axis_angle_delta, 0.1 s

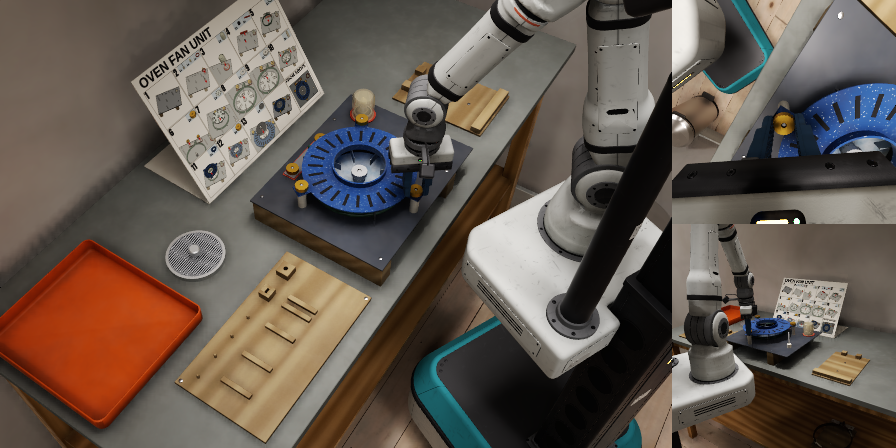R 285 226 129, 0 0 -100, 44 90 0, 24. Base. Camera -401 826 1170, 52 -32 -79, -52 -85 0

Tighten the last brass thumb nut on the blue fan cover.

position: 0.0 0.1 0.0; rotation: 0.00 0.00 -1.00 30.4; gripper: 0.0
base: 0.0 0.0 0.0
